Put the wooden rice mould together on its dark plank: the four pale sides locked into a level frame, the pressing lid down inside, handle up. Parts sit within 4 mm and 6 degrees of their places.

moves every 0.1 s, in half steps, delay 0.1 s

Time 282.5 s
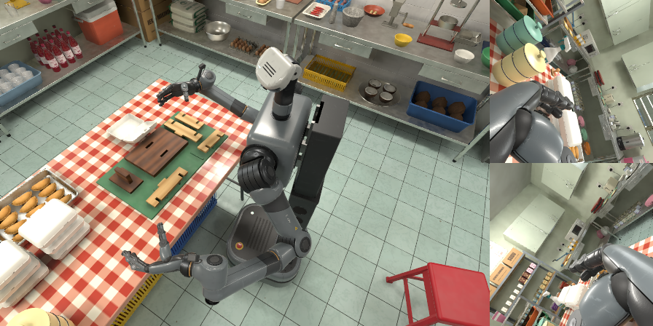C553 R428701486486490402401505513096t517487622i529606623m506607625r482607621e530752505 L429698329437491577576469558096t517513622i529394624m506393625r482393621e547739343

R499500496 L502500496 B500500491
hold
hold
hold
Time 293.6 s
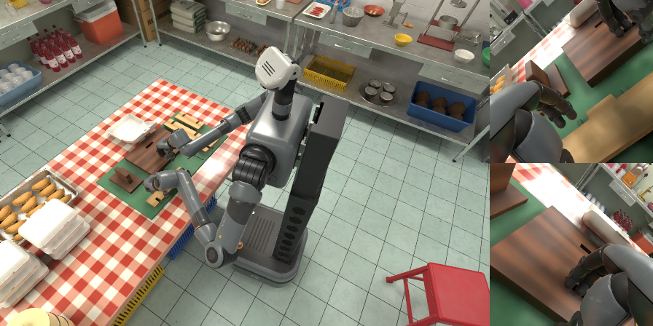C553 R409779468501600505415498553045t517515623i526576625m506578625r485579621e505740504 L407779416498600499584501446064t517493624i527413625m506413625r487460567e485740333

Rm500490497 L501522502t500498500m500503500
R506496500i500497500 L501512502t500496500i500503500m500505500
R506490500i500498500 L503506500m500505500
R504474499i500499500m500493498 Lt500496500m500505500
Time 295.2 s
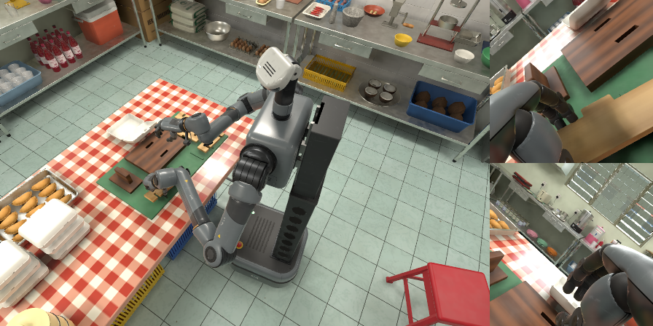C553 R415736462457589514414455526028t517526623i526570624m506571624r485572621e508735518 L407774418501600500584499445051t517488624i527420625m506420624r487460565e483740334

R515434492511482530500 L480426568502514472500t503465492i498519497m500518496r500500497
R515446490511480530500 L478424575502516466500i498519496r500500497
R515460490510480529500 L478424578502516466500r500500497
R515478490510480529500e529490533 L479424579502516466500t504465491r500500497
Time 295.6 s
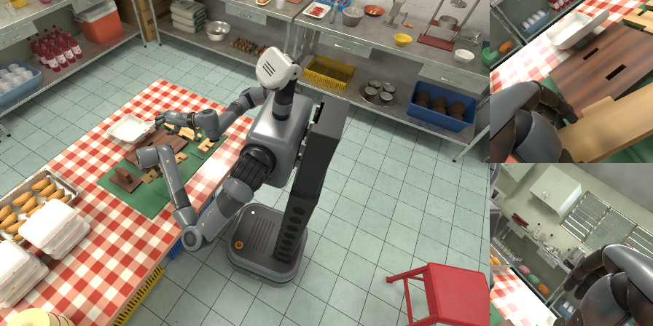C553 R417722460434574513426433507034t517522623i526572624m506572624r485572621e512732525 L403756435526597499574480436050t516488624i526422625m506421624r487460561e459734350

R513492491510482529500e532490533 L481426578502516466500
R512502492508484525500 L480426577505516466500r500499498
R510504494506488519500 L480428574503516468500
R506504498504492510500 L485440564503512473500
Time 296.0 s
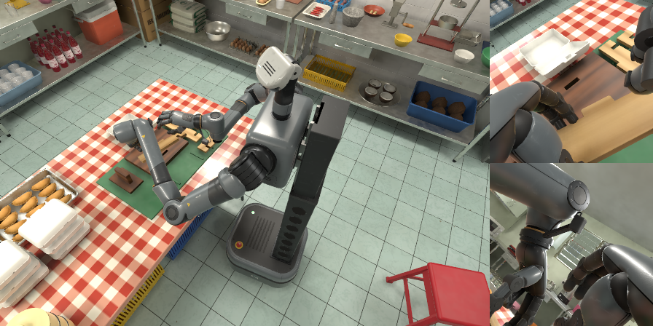C553 R420721458421560509439421495034t517522623i526572624m506572624r485572621e518730531 L400740451549587496558463427050t516487624i526421625m506421624r487459558e443724371

L488454550501510480500r500499499
R500500497 L493474525502504490500
L498490507502500496500
R500498497
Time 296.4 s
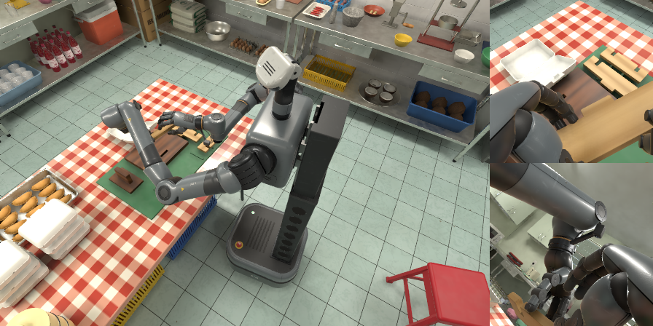C553 R420721458420559508440420493034t517522623i526572624m506572624r485572621e519730531 L399734458558582494551458425050t516487624i526421625m506421624r487458557e439718380

L500498497501500502500
hold
R501500502 L500500503
hold
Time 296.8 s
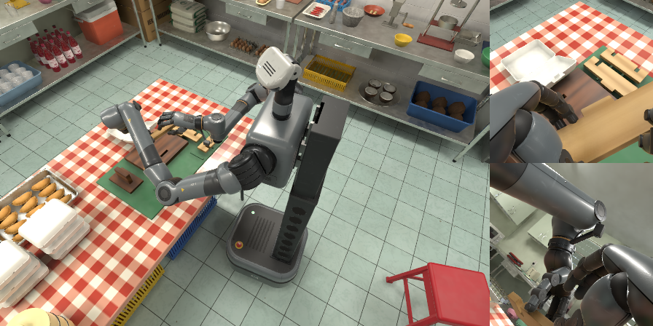C553 R420721458420559508440420493034t517522623i526572624m506572624r485572621e519730531 L399734458557582494551459425050t516487624i526421625m506421624r487458557e439718380

hold
L499498498503498495500
L497498497506496492500
L493500495509492486500
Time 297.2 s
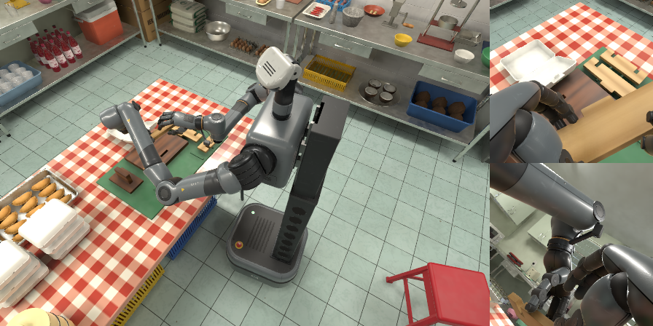C553 R420721458420559508440420493034t517522623i526572624m506572624r485572621e519730531 L399734458560580497551459424050t516487624i526421625m506421624r487458557e440718380

L493500495511490485500
L493502495511490482500
L493500495512492484500
L493500495509492486500t505465492r500499499
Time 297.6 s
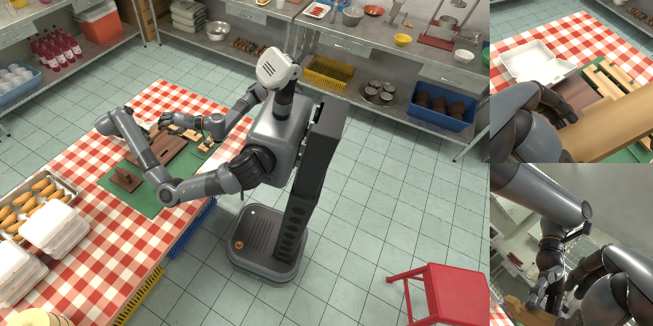C553 R420721458420559508440420493034t517522623i526572624m506572624r485572621e519730531 L397734457569572508551459425050t516487624i526421625m506421624r487458557e440720379

L496500495506494489500
L499500498505496493500
hold
hold
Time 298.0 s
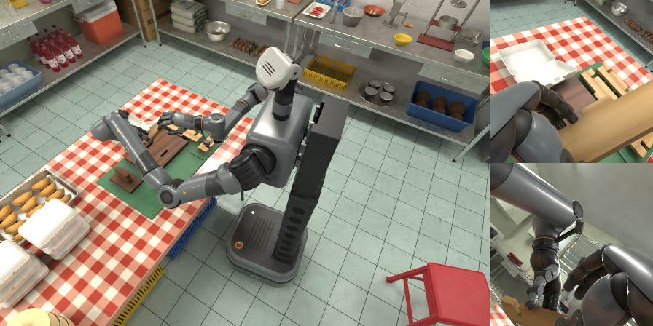C553 R420721458420559508440420493034t517522623i526572624m506572624r485572621e519730531 L397734457572568512552459425050t517488624i526421625m506422624r486457556e441721379

hold
R492504509499500498500
R485508519t500502500i500498500m500498500r500497500
R477514525t500503500i500499500m500499500r500496500
R471520528t501513498i500494499m500497499
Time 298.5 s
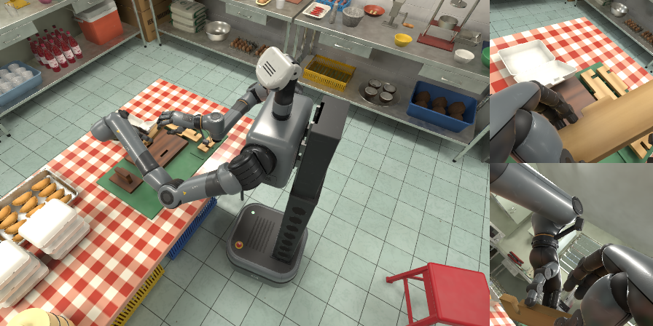C553 R418722460420560508440421494033t517522623i526572624m506572624r485571621e520730532 L397734457572568512552459425050t517488624i526421625m506422624r486457556e441721379

R471522525t500502500i500497500m500497500
R476518518t500507499i500496500m500497500r500497500e500494506
R485512510t499497501i500501501m500500501
R492506507t499503501i500496501m500495501r500495500
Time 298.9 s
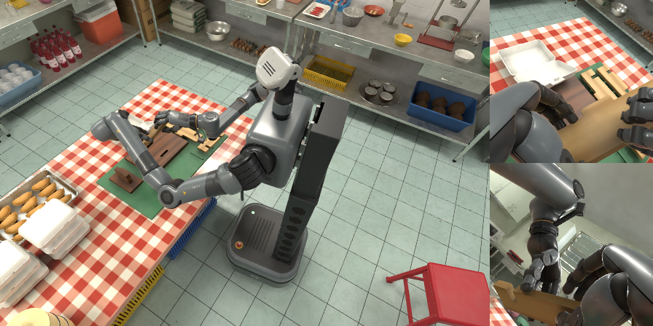C553 R412726465420560508440421493021t517530623i525567624m506568624r486567621e521729533 L397734457572568512552459425050t517488624i526421625m506422624r486457556e441721379

Rt500506501i499490500m500489500r500495500
Rt501508498i500494499m500497499
Rt502522493i499488496m500493497r500495500
Rt503529487i499484493m500492496r501494500
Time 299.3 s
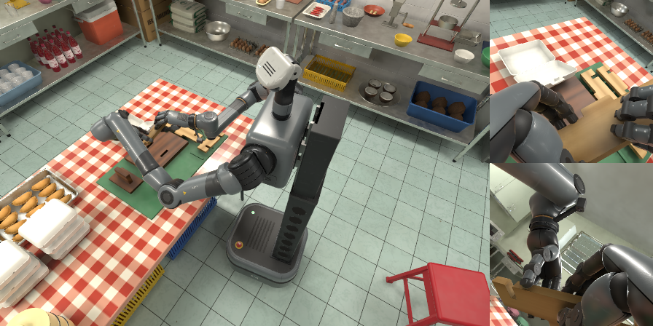C553 R411727466420560508440421494010t517534623i525561625m506561625r486562621e521729533 L397734457572568512552459425050t517488624i526421625m506422624r486457556e441721379

Rt504528488i498481493m500491497
Rt504527487i498480492r500494498
Rr501493497
Rt504526488i499482493
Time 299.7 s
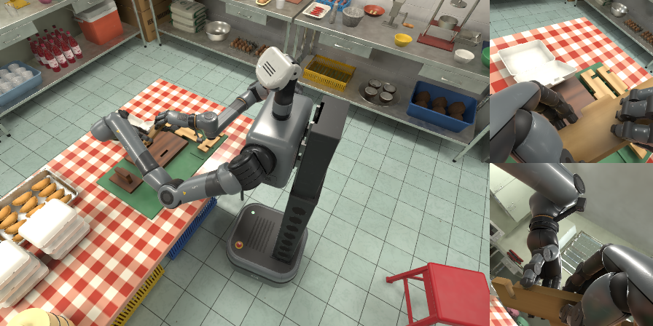C553 R411727466420560508440420494006t517537622i525560624m506559624r486558621e521729533 L397734457572568512552459425050t517488624i526421625m506422624r486457556e441721379

Rt504524489i499483493m500494497r500495498
Rt503523490i499484493r500496498
Rt503520492i499485495m500495498 Lt502473495i499513498m500513497
Ri499486495 Lt500491499i500505499m500505499
Rt503519492r500497499 Lt500501500i500499500m500499500
Ri499487495 Lt500501500i500499500m500499500
R500500500499500498500t502518493m500496498 Lt500501500i500498500m500498500
Lt500501500i500498500m500498500
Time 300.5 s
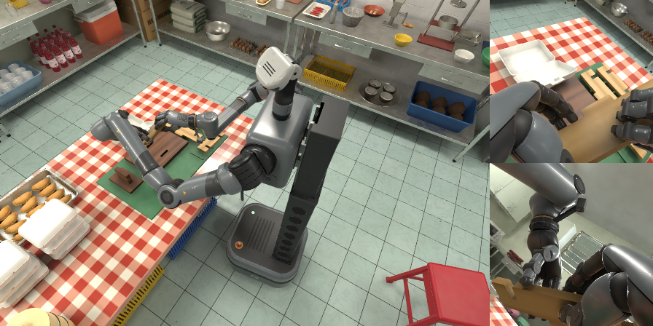C553 R411727466421560507439421494006t517537623i525560625m506559624r486558621e521729533 L397734457572568512552459425055t517490624i527419625m506419625r486457556e441721379

Lt500505500i501495500m500495500r500501502
Lt500508500i501491500m500491500r500501505
Lt500505500i501493500m500493500r500501505
Li500497500r500501505
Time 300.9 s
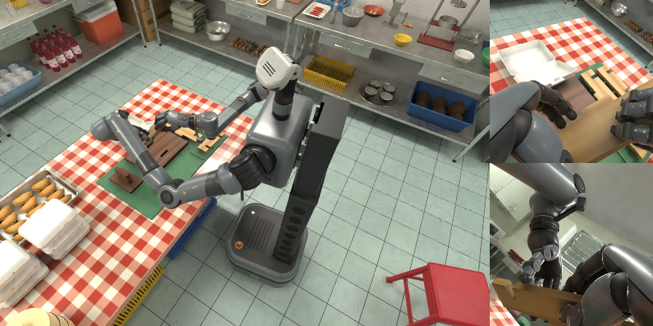C553 R411727466421561507439421494007t517537623i525560625m506559624r486558621e521729533 L397734457572568512552459425069t517497624i527411625m506411625r487458561e441721379

Lr500501505
Lt500499500r500501504
Lr500501503
hold
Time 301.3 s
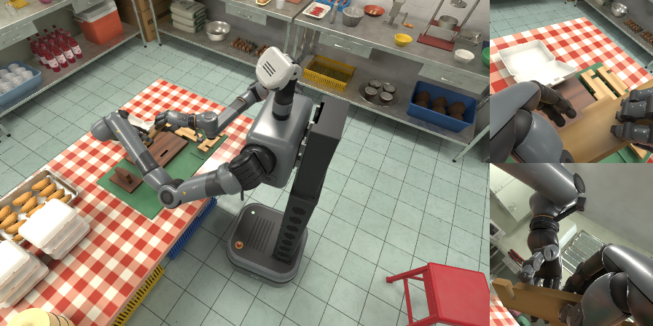C553 R411727466421561507439421494007t517537623i525560625m506559624r486558621e521729533 L397734457572568512552459425069t517496624i527411625m506411625r487460567e441721379

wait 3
L496496498
L492492497
R498498504495500497500 L483482496
R497498505488500492500 L475474496t500498500i500503500m500503500
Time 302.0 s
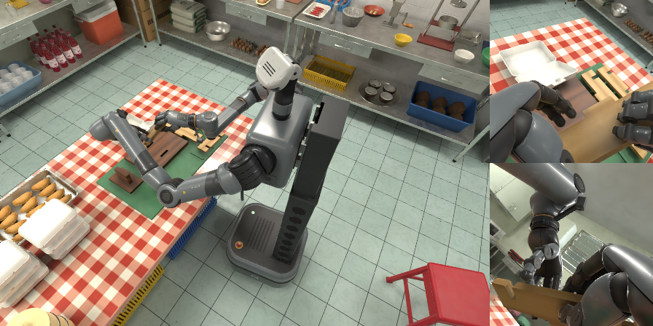C553 R411727466421561506438421495007t517537623i525560625m506559624r486558621e521729534 L395732457572568512552459425069t517496624i527411625m506411625r487460567e440719380

R495498510478502487500 L472472495t500492500i499508500m500508500
R492496515473502484500 L475476496t500488500i499512500m500512500
R490496516470502481500 L485484498t500489500i499512500m500512500
R492496518469504480500 Lt500490500i500505500m500505500
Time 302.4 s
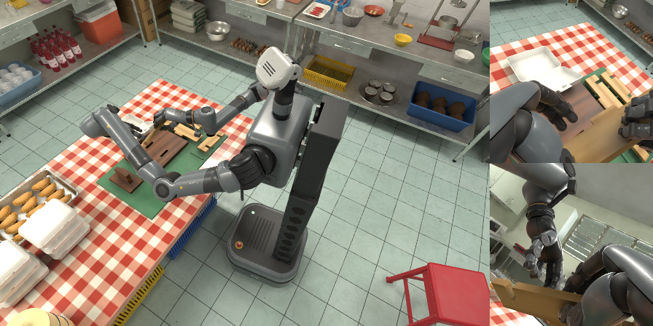C553 R410727468429570495430429510007t517537623i525560625m506559624r486558621e521729534 L390727456572568512552459425047t517485624i526423625m506422625r487460567e437713382

R492498518469504480500e498490507 Lt500498500i500505500m500505500
R490502516469502480500e499488508 Lt500498500
R490514516469502480500e504496505 Lt500501500i500501500m500501500
R492532518469504480500e511506501 Lt500492499i500503499m500503499r500500499
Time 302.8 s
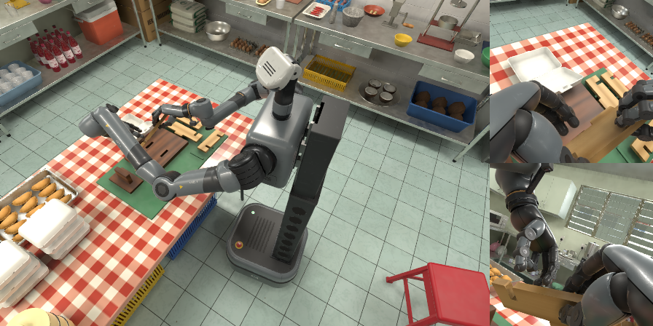C553 R408728471438576480422443525007t517537623i525560625m506559624r486558621e521727535 L390727456572568512552459425038t517482624i526427625m506427625r487460567e437713382

R490556519469504480500e517514498 Lt500498500i500501500m500501500r500499500
R490576519467504481500e522518494 Lt500495499i500503499m500503499
R490584519469502482500 Lt500501500i500500501m500500501r500500501
R490588519470502481500 Li500499500m500499500
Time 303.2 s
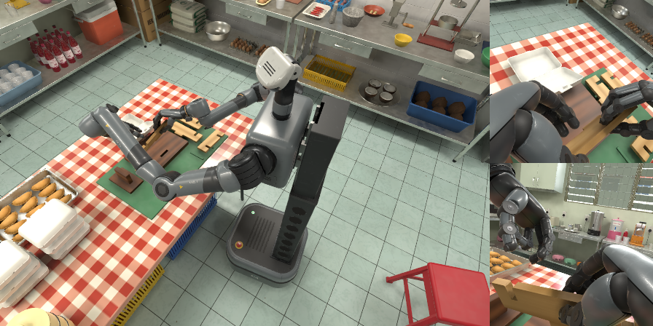C553 R406741475449578463415463538007t517537623i525560625m506559624r486558621e524729534 L390727456572568512552459425032t517477623i526429624m506429624r487459566e437713382

R492588518469502480500
R492584518470504481500
R493572517474504483500m500495498r500496498
R495554512481502487500
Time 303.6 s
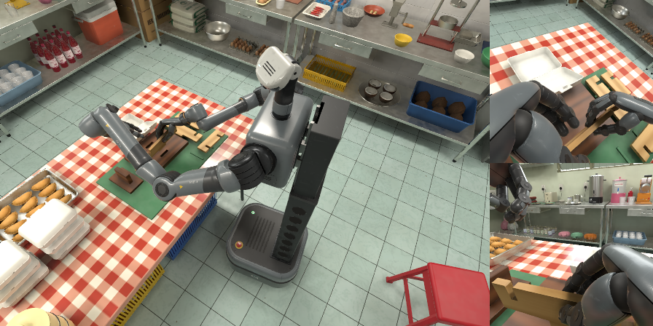C553 R404761478460573445412487546007t517537623i525560625m506559624r486557621e528734531 L390727456572568512552459425034t517478623i526428624m506428624r487460567e437713382

R498528507489500494500
R500508503
Rr500498499
hold
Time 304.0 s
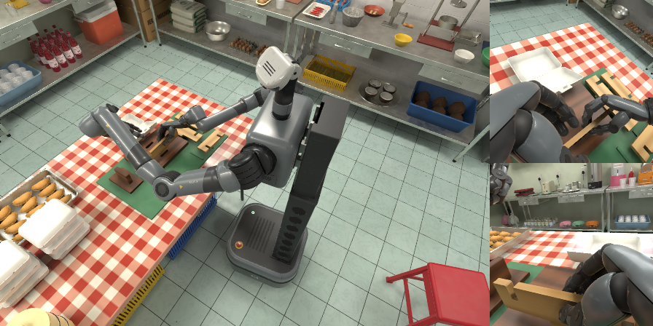C553 R404765479462571441412492547006t517537623i525560625m506559623r487557621e528734531 L390727456572568512552459425034t517478623i526428624m506428624r487460567e437713382

hold
hold
R502502499500502500500
R503506497498502501500
R505510496497502500500e505506496
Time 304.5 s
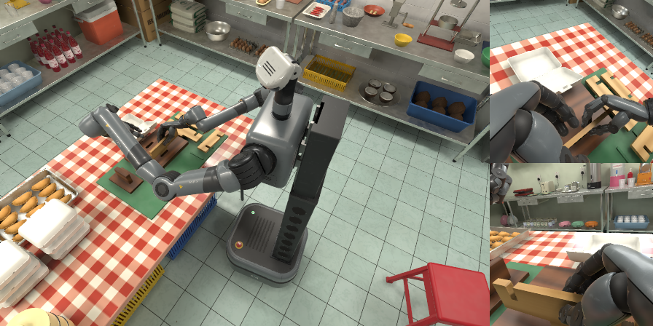C553 R404766479461571441413492548006t517537623i525560625m506559624r486558621e528735530 L390727456572568512552459425034t517478623i526428624m506428624r487460567e437713382

R505510496497502500500e505506496
R502510499498502501500e505508496
R502508499
R502506499
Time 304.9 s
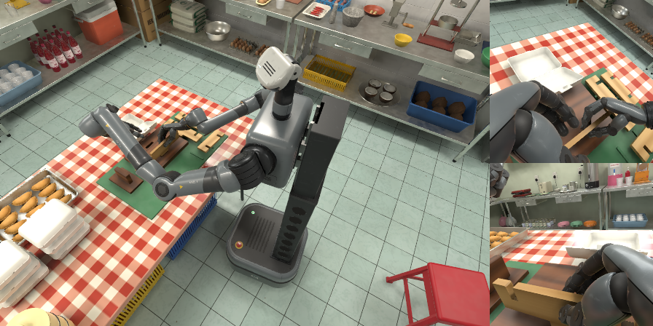C553 R405768478460570441413492549006t517537623i525560625m506559624r486558621e529737529 L390727456572568512552459425034t517478623i526428624m506428624r487460567e437713382

R500504500
hold
R501502502
hold
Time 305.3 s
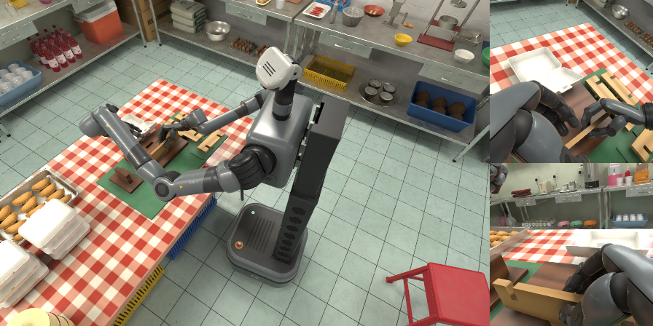C553 R405769478460570441413492549006t517537623i525560625m506559624r486558621e529737529 L390727456572568512552459425034t517478623i526428624m506428624r487460567e437713382

hold
R500502500
R500506500
R500508500
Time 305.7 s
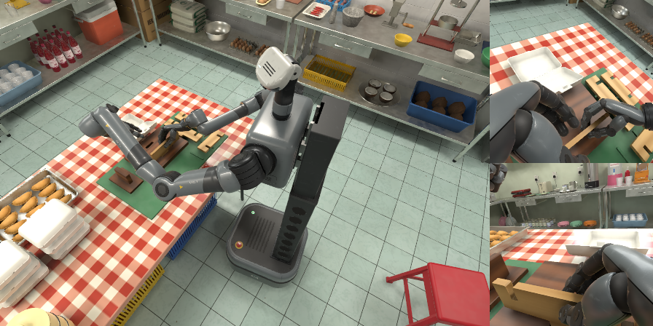C553 R405770478460570441413492549006t517537623i525560625m506559624r486558621e529737529 L390727456572568512552459425034t517478623i526428624m506428624r487460567e437713382

R500510500
R502510499
R502508499
R500504500
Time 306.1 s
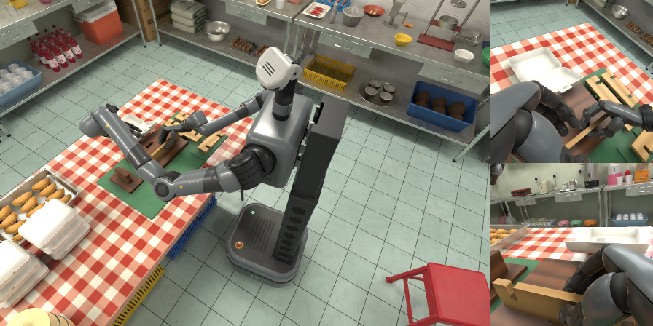C553 R405772478460570441413492549006t517537623i525560625m506559624r486558621e529738528 L390727456572568512552459425034t517478623i526428624m506428624r487460567e437713382

hold
hold
R502502499
R503500495
R508500491
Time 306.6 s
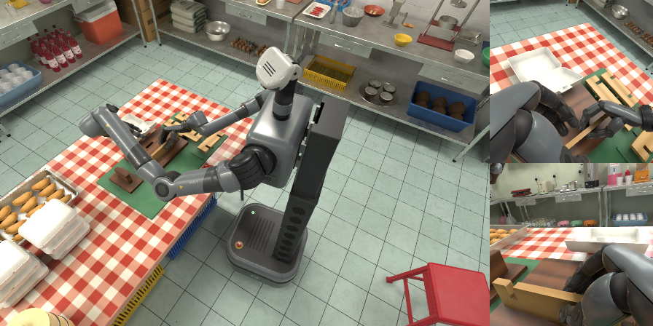C553 R405772478460570441413492549006t517537623i525560625m506559624r486558621e529738528 L390727456572568512552459425034t517478623i526428624m506428624r487460567e437713382

R509500486
R510502484t502518493i499487495m500494497
R508502482 L500498497
R511502479
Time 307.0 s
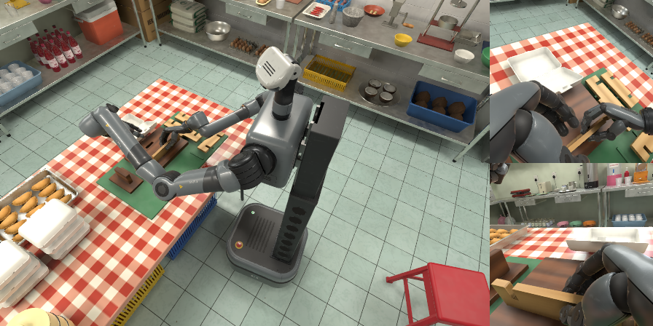C553 R406772477460570442414492550007t516537622i525560624m506560623r486560621e531740527 L389727456572568512552459425034t517478623i526428624m506428624r487460567e437713383

R513502478t504519492i499486494m500492496
R510502481t504520492i499485494
Rt504521492i499484494r500495498
Rt504523490i499483493m500491496
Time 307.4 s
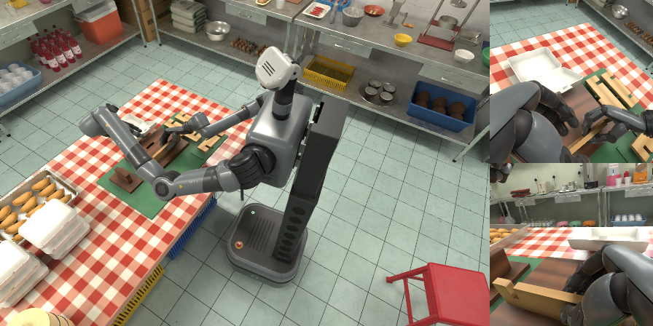C553 R407772476460570442414492550006t516537622i525560624m506560623r486560621e531740526 L390727456572568512552459425034t517478623i526428624m506428624r487460567e437713383

hold
R505502485
R507502481
R510502475
R513502470
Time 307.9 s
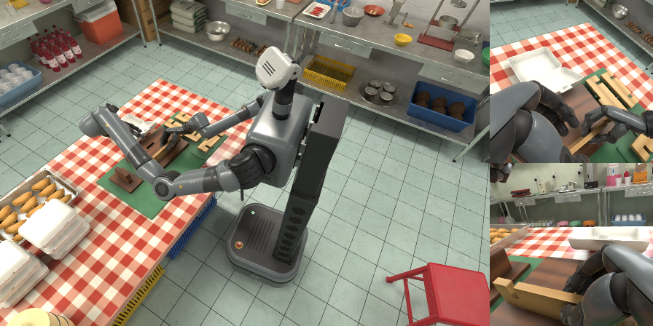C553 R407772475460570442414492550006t516538622i525560624m506560623r486560621e532741526 L390727456572568512552459425034t517478623i526428624m506428624r487460567e437713382

R513502467
R514502464
R512502463
R512502463i499482493
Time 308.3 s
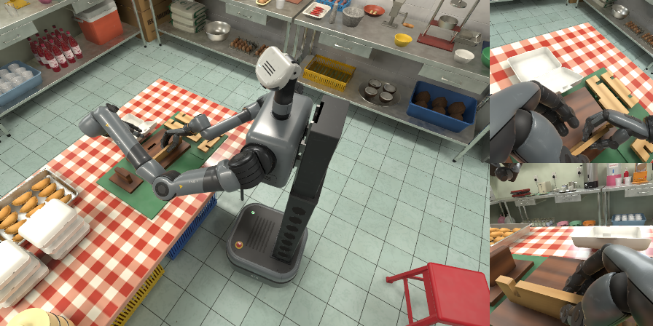C553 R409772473459570442414492550006t516538622i525561624m506560623r486559620e532742525 L390727456572568512552459425034t517478623i526428624m506428624r487460567e437713382

R511504467t505523490
R509502474
hold
R504502480 L500500497
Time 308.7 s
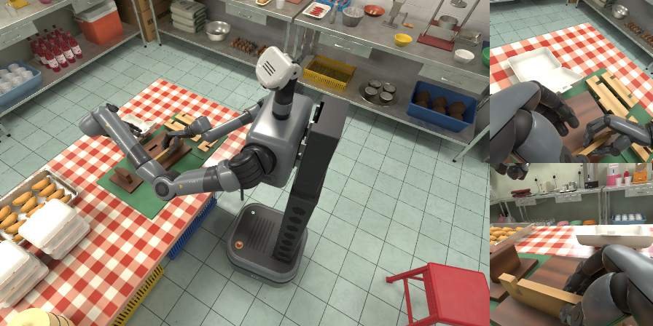C553 R410772469459570442414492550006t517537622i525561624m506560623r486558620e533744523 L390727456572568512552459425034t517478623i526428624m506428624r487460567e437713382

hold
hold
hold
R504502486 L502498499
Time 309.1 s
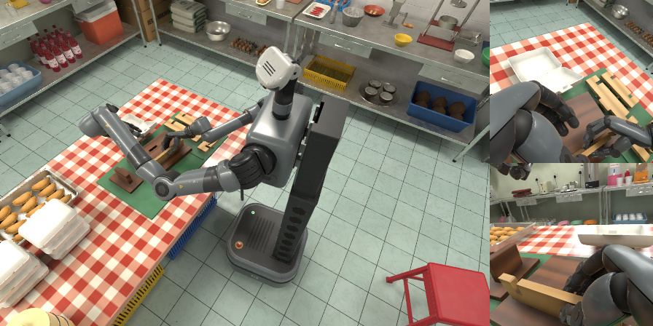C553 R410772469460570441414492550006t517537623i525561624m506560623r486558620e533744523 L389727456572568512552459425034t517478623i526428624m506428624r487460567e437713382

hold
R504502489
R502502493499502498500
R500502497499508498500
R500500503499512498500
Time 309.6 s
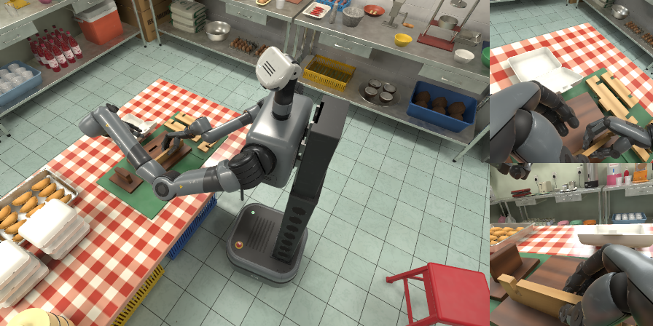C553 R410772469458570442415492552006t517537623i525560624m506559622r486558620e533745521 L390727456572568512552459425034t517478623i526428624m506428624r487460567e437713382

R498500507500512500500e504508489
R497502508500510500500
R498502507500506500500t503522490i499484493m500493497 L500500503
R500502506500504500500
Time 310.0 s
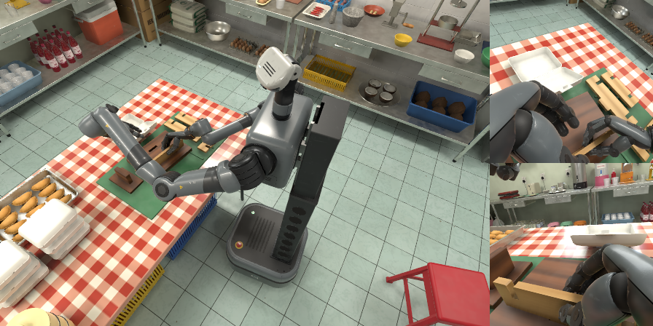C553 R410772470455570445419492557006t517537623i525560624m506559623r486558620e534746520 L390727456572568513552459425034t517478623i526428624m506428624r487460567e437713382

L501500502
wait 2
Rt502518494i499487495m500494498r500498499
R501500502t501506498i500495498m500498499r500499500
Rt500499500i500501500m500501500r500501500 L500500500
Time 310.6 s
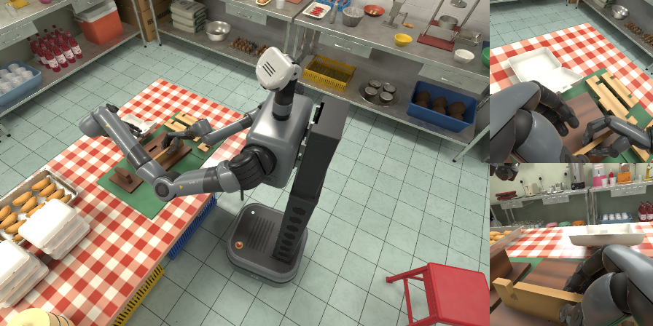C553 R409772470454570445419492558007t517536623i525560624m506559623r486558620e534746519 L390727456572568512552459425034t517478623i526428624m506428624r487460567e437713383

Rt500499500i500501500r500502500
Rt500499500i500502500m500502500r500502500
R500500500t500498500i500502500m500502500r500503500
R500496497t500493500i501506500m500506500r499507500 L500500497
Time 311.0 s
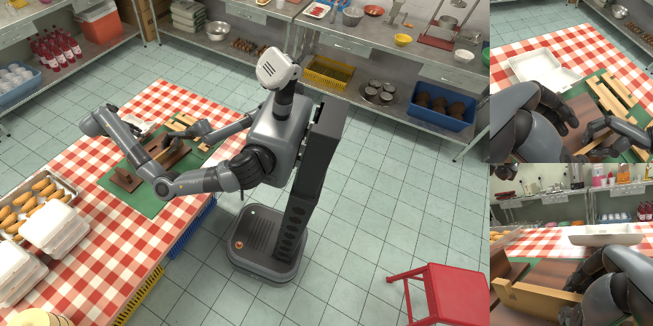C553 R410772470454570446419492559011t517534623i525562624m506561623r486560620e534746519 L390727456572568512552459425034t517478623i526428624m506428624r487460567e437713383

R502490499t499490500i501507500m500508501r499509500
R504474505m500506501
R506460510500498500500t500496501i500501501
R509450519503494497500t500493501i501505501m500506501r499506501
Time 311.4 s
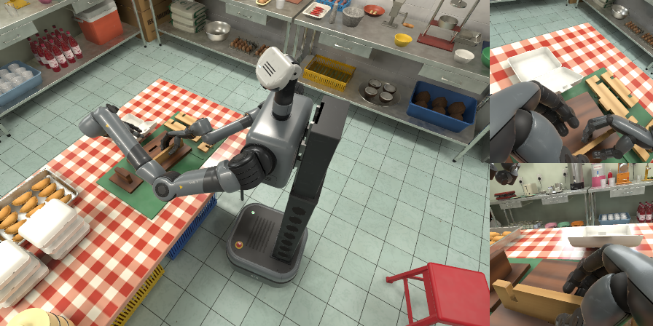C553 R410770470454570446419492559027t517525623i526569624m506569624r485568620e534746520 L390727456572568512552459425034t517478623i526428624m506428624r487460567e437713382

R510452526506490495500t500489500i501510500m500511500r499511501
R508464536512482492500
R503478543515476490500e481426570
R500486545516474488500t500498500m500502500
